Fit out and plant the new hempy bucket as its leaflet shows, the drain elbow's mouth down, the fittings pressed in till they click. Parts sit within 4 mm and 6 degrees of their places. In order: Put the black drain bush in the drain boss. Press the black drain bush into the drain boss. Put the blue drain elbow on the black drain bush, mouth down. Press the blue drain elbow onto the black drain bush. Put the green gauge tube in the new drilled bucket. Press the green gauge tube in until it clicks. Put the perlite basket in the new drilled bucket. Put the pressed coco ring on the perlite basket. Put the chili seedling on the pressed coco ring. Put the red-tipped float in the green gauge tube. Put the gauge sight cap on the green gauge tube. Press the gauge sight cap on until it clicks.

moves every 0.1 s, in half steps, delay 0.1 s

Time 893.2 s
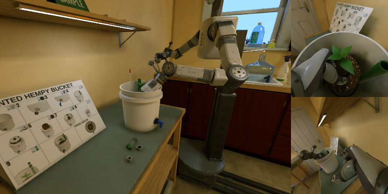C520 R532529538508546412403482482055t515499625i515594625m506544574r490540566l479539559e589521659 L495572440467586538565492576046t515495625i515412625m507456574r490460565l479462558e609537424

L500496500
L502486498l500500501
L504470496
L507456493
L511442487
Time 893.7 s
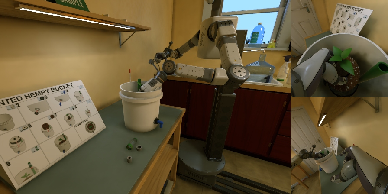C520 R532529538508546412403482482055t515499625i515594625m506544574r490540566l479539559e589521659 L496568440467586538565492576046t515495625i515412625m507456574r490460566l479461559e609535422

L518432479
L522422476
L524414472e513456465
L522410474e509454467
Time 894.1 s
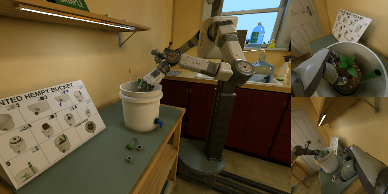C520 R532529538508546412403482482055t515499625i515594625m506544574r490540566l479539559e589522659 L500554436467586538565492576046t515495625i515412625m507456574r490460566l479461559e612528416

L518410479
L509424489
L504450496
L500474498
